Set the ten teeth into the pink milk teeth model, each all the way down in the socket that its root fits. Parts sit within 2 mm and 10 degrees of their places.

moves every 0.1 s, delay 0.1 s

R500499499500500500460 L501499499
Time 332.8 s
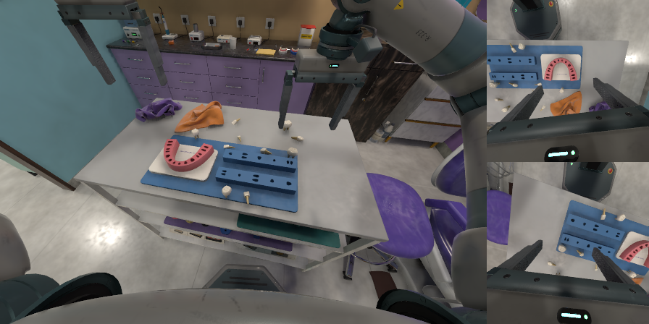C551 R548575339500600500400500505128e623541320 L437553356500600500400500505128e375524312

R495503502500504500460e497495501
R486510507500511500460e494488502
R474520515500521500460e486475504
R462530523500531500460e474474510
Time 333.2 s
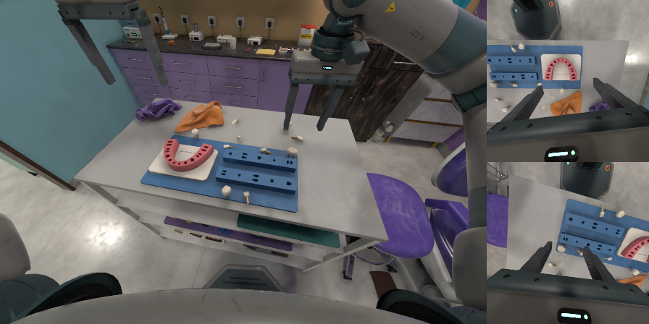C551 R544579342500600499401500517050e621537320 L437553356500600500400500505128e375524312

R453537530501539500477e463487518
R447542533501543500500e452503525
R444545535501546501500e447514527 L500499499
R443546535501547501500e444519526
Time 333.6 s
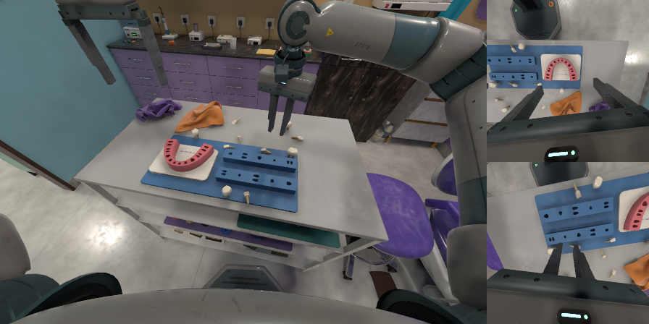C551 R527593353501600499421502562027e606535328 L437553356500600500400500505128e375524312

R442546535502547501500e443521523
R442546535502547501500
R445543533502544501500
R450540530501541501500
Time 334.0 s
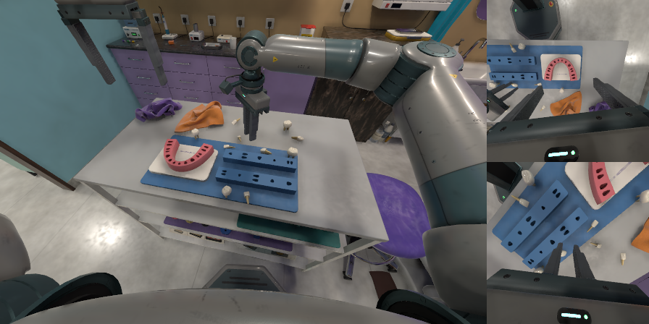C551 R507609366501600499466501594027e586542335 L437553356500600500400500505128e375524312

R460532525501533501500
R471523518501524501500
R482513510502515501500
R492506504
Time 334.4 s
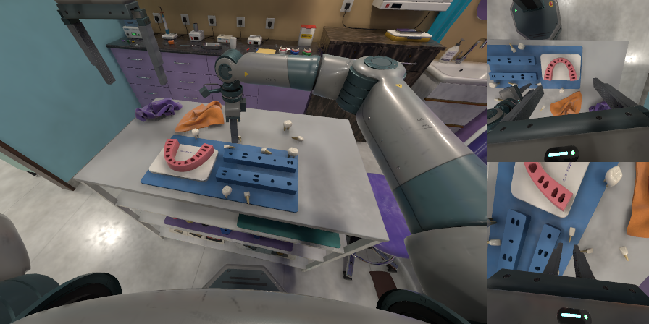C551 R495618373500600499499501600027e572547337 L437553356500600500400500505128e376523312

hold
hold
hold
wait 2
R501498498
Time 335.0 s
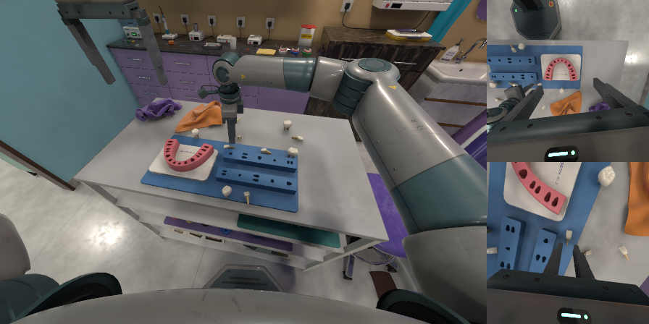C551 R494619373500600500501500600027e572548338 L437553356500600500400500505128e376523312

hold
hold
R501498498
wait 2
R501501499
R501509500
R501518500500501500500
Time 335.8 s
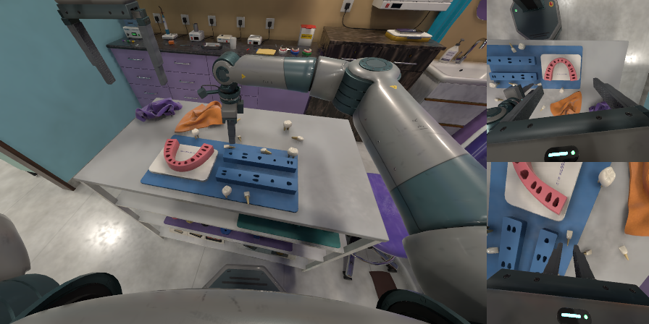C551 R494619373500600500501500600027e572548338 L437553356500600500400500505128e376523312

R501523500
R501522499
R501519499
R500515499
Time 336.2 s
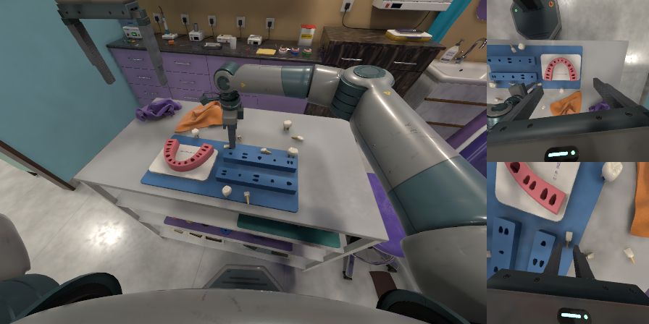C551 R494626374500600500502500600027e572552338 L437553356500600500400500505128e376523312

R500510499
R501504499
hold
hold
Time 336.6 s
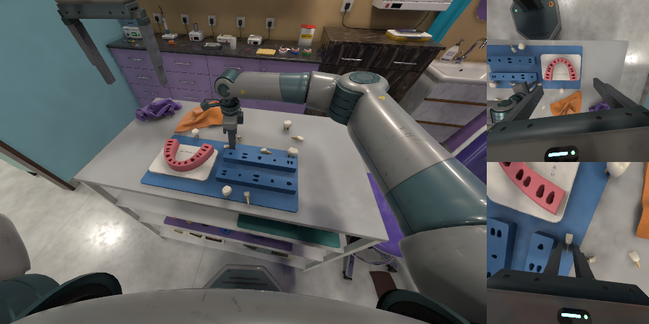C551 R494630374500600500502500600027e571554338 L437553356500600500400500505128e376523312

hold
R501499499500500500473
hold
hold
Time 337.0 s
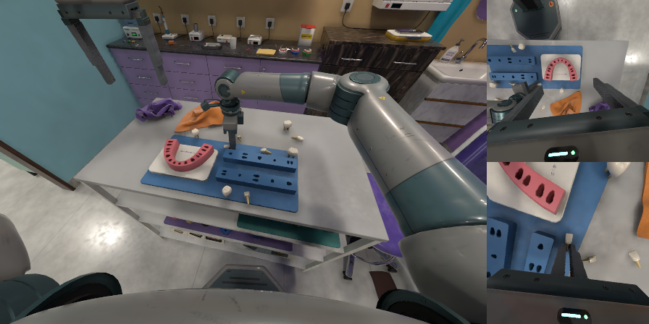C551 R494630374500600500502500600006e571554338 L437553356500600500400500505128e376523312

hold
R501497498 L503500498500500499460
R501487496500500501500 L511505495500500496460e497502498
R500475492500500504500 L521513492500499490460e493507496
R499461479501500512500 L535522488499499483460
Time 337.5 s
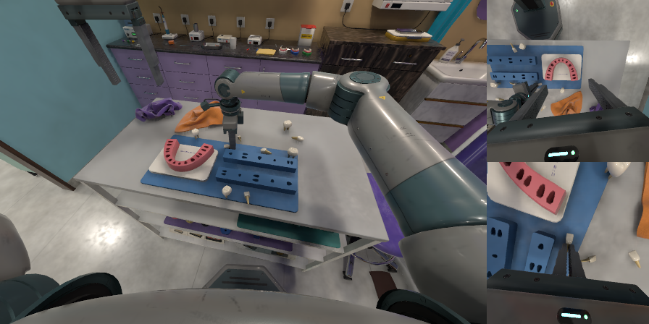C551 R494629373500600500502500600006e572554338 L438554356502600500400502505089e375524311

R498452464501501521500 L547530485499499477460
R499446451501502528500 L558536481499499472480
R499444444500502533500 L564539480498498469500e480544492
R498446444499501533500 L566540479498498468500
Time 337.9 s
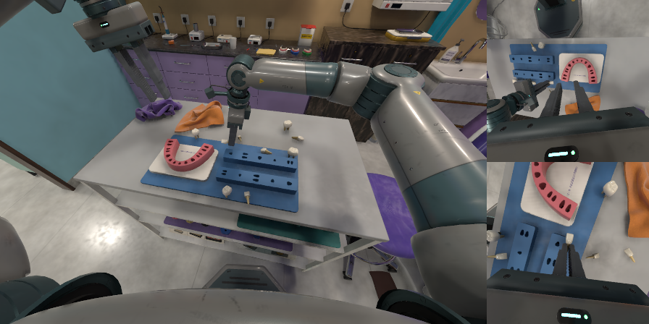C551 R493612361475597503503498600006e595550334 L455565351530595499405530504030e368536309

R498452448499501530500 L564540480498499469500
R498464459499500524500 L558536482498499473500
R499475471499500517500 L549532486498499478500
R500486484499500510500 L537524490499499485500
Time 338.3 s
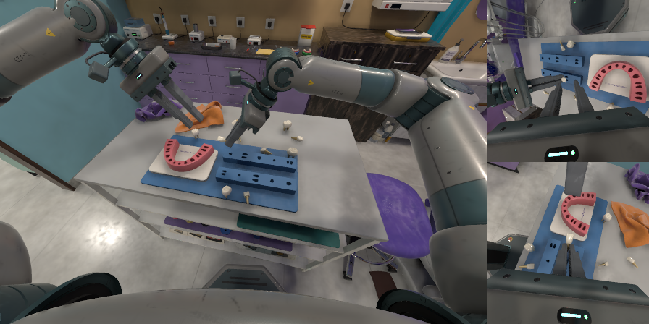C551 R492597345445583504505499600006e613556327 L476579344560580497420560501030e364551307

R500493493499500505500 L526518494499500491500
L515509496500500495500
hold
hold
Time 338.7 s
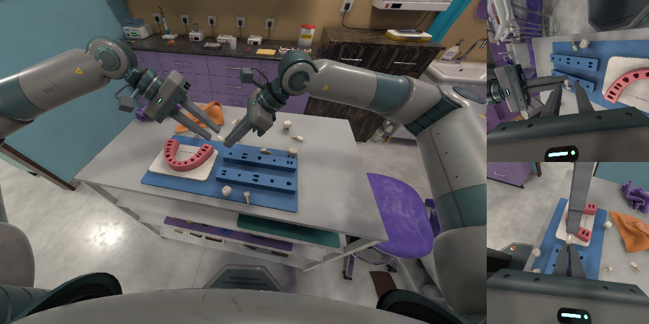C551 R492595342439580503505500600006e615557326 L484586342568573496427568500030e365556308

hold
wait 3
L501499498
hold
hold
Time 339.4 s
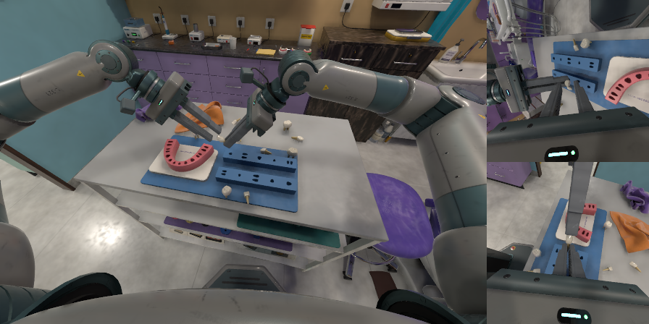C551 R492594342439580503505500600006e615557326 L485586342569573497427569500030e364556308

hold
L504501499504505500500e502499503
L506503499508510499500
L510507499509512499500
